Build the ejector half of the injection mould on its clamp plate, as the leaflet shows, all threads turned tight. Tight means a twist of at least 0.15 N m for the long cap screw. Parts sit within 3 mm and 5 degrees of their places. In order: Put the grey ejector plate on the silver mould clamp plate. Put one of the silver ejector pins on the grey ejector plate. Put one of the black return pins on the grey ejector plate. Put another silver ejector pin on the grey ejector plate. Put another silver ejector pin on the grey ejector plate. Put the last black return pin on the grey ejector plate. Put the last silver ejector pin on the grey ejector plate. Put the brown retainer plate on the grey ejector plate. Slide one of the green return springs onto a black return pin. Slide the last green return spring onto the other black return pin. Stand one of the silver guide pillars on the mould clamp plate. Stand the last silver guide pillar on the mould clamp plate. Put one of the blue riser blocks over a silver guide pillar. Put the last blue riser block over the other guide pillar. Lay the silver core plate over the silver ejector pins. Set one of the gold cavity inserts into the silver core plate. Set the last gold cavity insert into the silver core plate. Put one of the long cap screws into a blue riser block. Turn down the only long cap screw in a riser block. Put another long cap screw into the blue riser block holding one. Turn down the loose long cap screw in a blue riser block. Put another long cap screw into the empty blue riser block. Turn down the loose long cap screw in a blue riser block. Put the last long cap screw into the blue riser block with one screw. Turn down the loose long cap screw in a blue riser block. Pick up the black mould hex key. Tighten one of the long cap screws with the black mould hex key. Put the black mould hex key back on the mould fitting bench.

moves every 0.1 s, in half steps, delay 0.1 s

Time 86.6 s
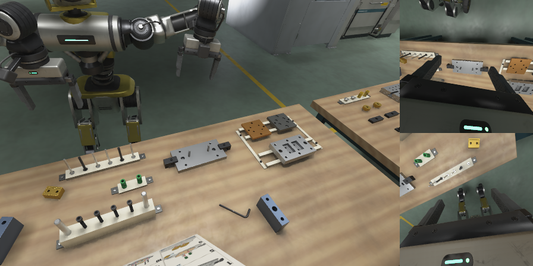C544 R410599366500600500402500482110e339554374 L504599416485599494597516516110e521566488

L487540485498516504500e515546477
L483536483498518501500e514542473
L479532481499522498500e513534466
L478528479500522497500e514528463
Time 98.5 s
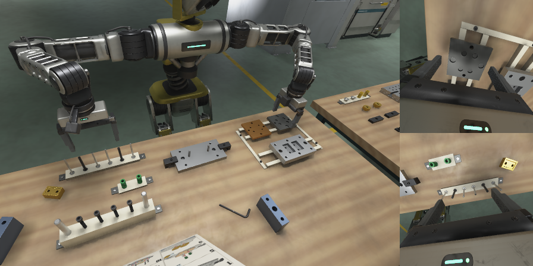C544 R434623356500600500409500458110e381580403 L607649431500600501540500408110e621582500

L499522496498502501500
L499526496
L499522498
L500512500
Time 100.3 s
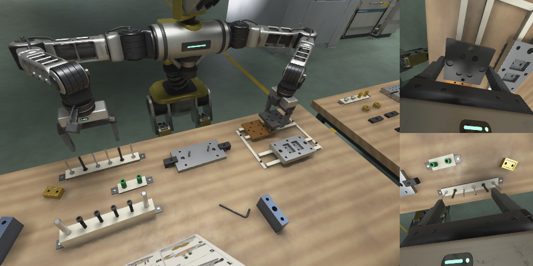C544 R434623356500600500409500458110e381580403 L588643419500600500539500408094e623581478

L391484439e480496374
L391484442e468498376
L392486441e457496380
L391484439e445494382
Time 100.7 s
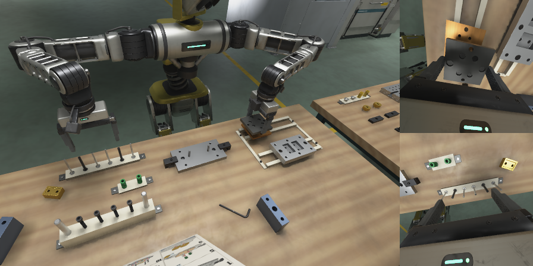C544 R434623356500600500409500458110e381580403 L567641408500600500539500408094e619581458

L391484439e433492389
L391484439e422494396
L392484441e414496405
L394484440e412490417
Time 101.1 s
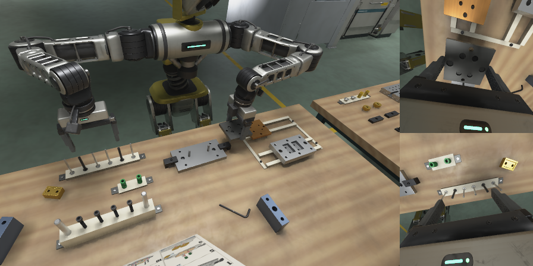C544 R434623356500600500409500458110e381580403 L541638394500600500539500408094e600580429

L398486444
L409492448
L422498455
L444514466
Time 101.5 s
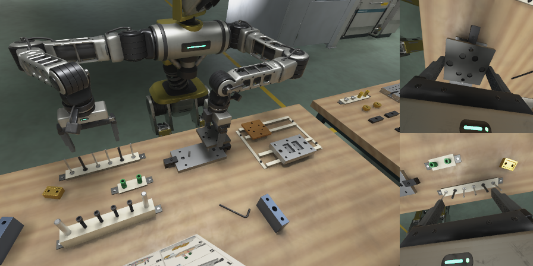C544 R434623356500600500409500458110e381581403 L522637384500600500539500408094e585579419

L463524476
L481524487
L492518494
L499508498
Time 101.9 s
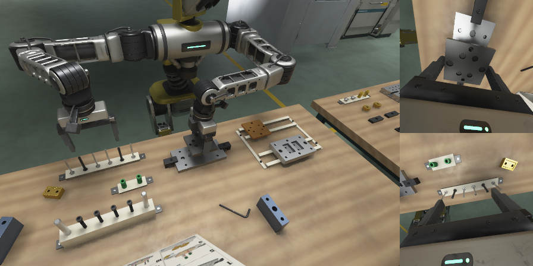C544 R434623356500600500409500458110e381581403 L513642379500600500539500408094e576582414

L500500500500498500500
hold
hold
hold
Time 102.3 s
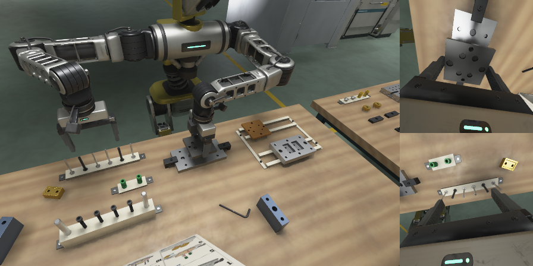C544 R434623356500600500409500458110e381581403 L512644378500600500540500408094e575583414

L503500500
L503504500
L502506499
L500506500
L500504500
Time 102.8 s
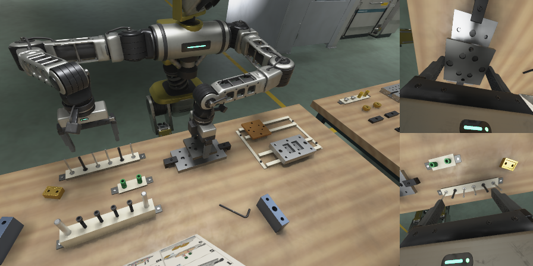C544 R434623356500600500409500458110e381581403 L513645378500600500540500408094e575584414

L500502500
L500500500
hold
hold
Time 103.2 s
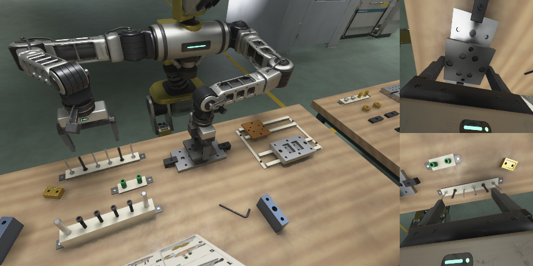C544 R434623356500600500409500458110e381581403 L513647378500600500540500408094e575585414

L500506500
L500516500
L500524500e497508500
L500524500e497506500
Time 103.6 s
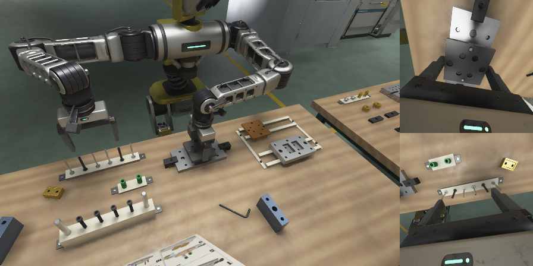C544 R434623356500600500409500458110e381580403 L513651378500600500540500408094e575587414

L500518500
L501510502
hold
L500496500
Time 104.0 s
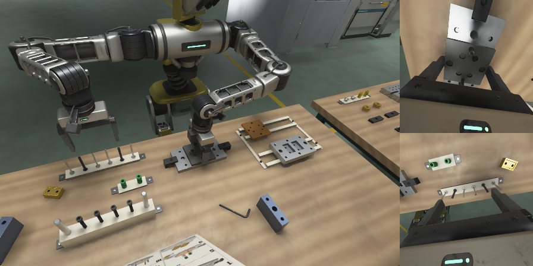C544 R434623356500600500409500458110e381580403 L513654378500600500540500408094e575588414

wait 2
R509504508500500500460 L500502500500502500510
R522510518500500500460
R538516531500502500460 L501502502500500500500
R549520540500502500460
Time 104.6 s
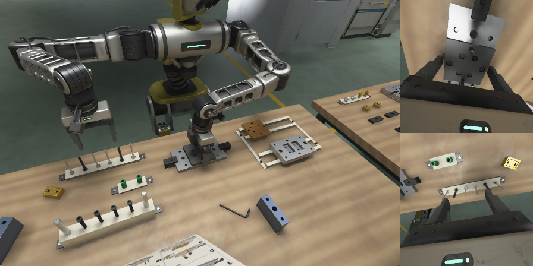C544 R436624357500600500409500458070e381580403 L513654378500600499539499408104e574588414

R556524547500502500460
R558526548 L500498500
R550526542 L501484502
R539526532502502499500 L505468503
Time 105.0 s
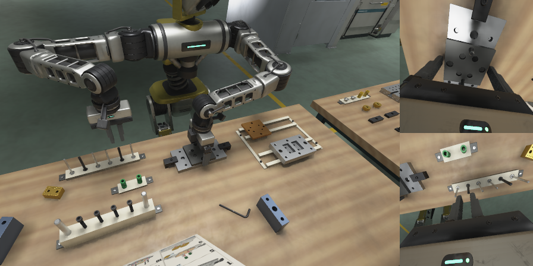C544 R447629367500600500409499459018e383580399 L513654378500600499540499408104e575588414

R524524519 L519458513
R509522508 L537456524500500500506
R501514502 L563464539
L583478551e586480548
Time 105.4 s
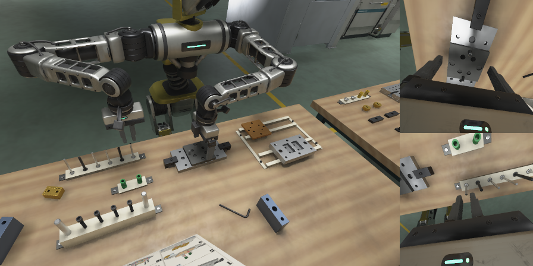C544 R453634371500600500408500460018e385580396 L518645382500600499540499408110e584583418

L596490558e592484562
L600496563
L602496564
L602498564
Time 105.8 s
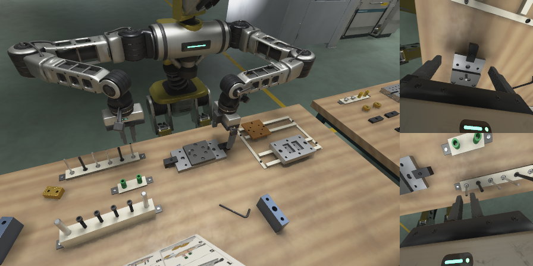C544 R453635371500600500408500460018e385580396 L536643392500600499540499408110e599581428

L603498563
L603498563
L598500560e551492610
L590506556
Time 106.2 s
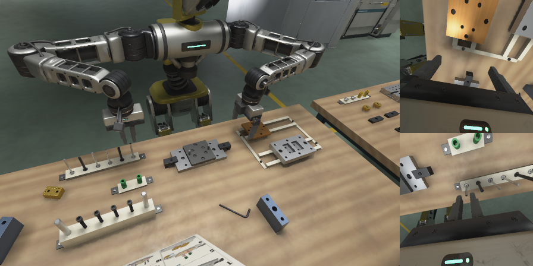C544 R453635371500600500408500460018e385580396 L558642406500600499540499408110e615581450

L571520546
L553532534
L531534519
L512528508502500499500
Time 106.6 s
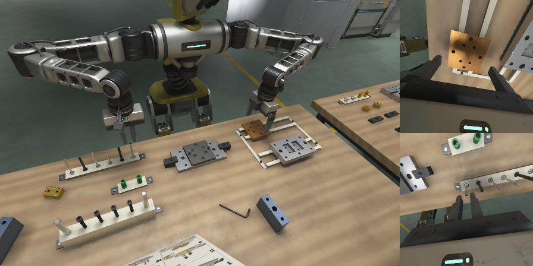C544 R453635371500600500408500460018e385580396 L574646415500600499540499408110e622582469

L503516503
hold
hold
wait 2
R500510500
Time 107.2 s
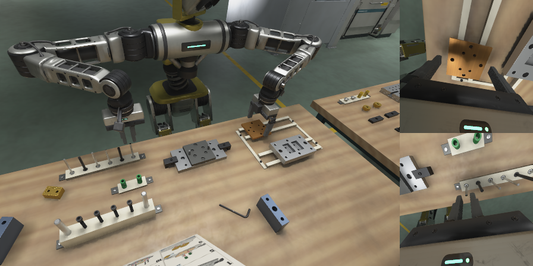C544 R453635371500600500408500460018e385580396 L575649417500600500540500408110e622583470

R501522502498500501500
R501530502
R500532500
R498528501
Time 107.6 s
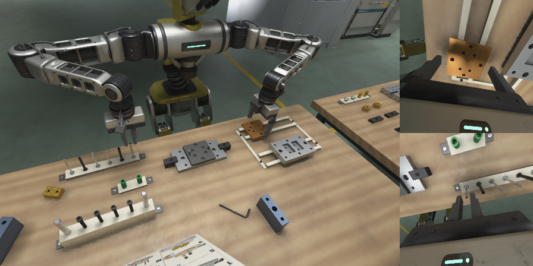C544 R453639371500600500408499460018e385581396 L575649417500600500540500408110e622583470

R498520501
R500512500
R500504500500500500482
R500500500
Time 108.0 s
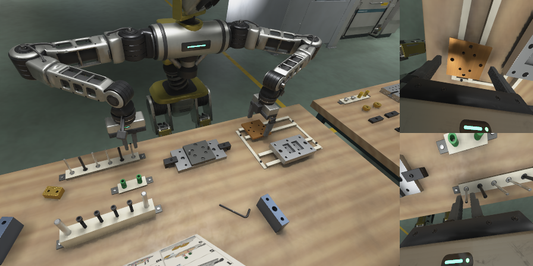C544 R453643371499600500408499460018e385581396 L575649417500600500540500408110e622583470

hold
hold
R500498500
R503484500
R511468501
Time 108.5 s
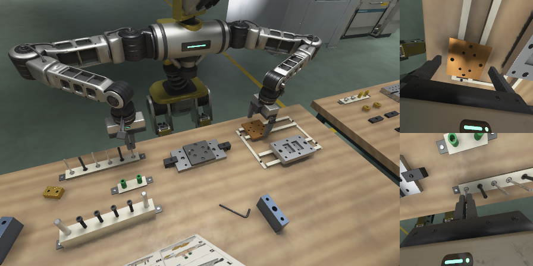C544 R453643371499600500408499460005e385581396 L575649417500600500540500408110e622583470

R534456503e520484471 Le502500499
R559456506e542476447
R586466507
R608478510
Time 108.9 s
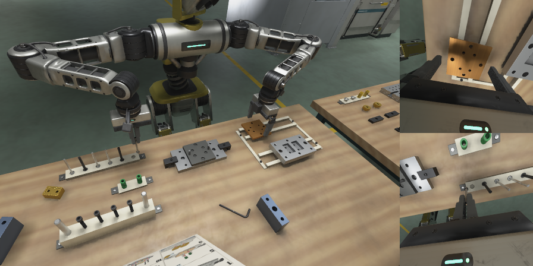C544 R462634372499600500408499460005e394577385 L575649417500600500540500408110e622583470

R621484512
R622488514
R622490514e623482438
R623490511e624480453
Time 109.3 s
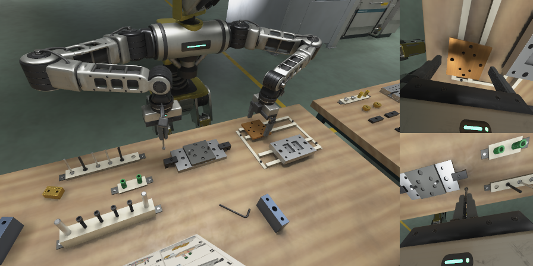C544 R487631375499600500408499460005e419573368 L575649416500600500540500408110e622583470

R620492511e626484467
R613498511e614492479
R593510509
R569524506
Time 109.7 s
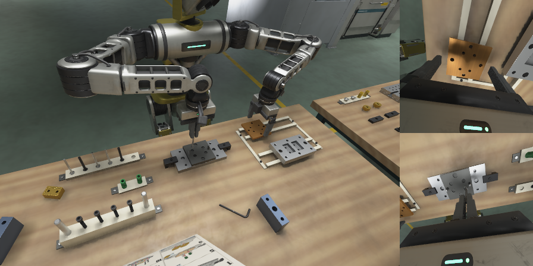C544 R509629377499600500408499460005e439571363 L575649417500600500540500408110e622583470

R540530501
R516528500
R503518500
hold
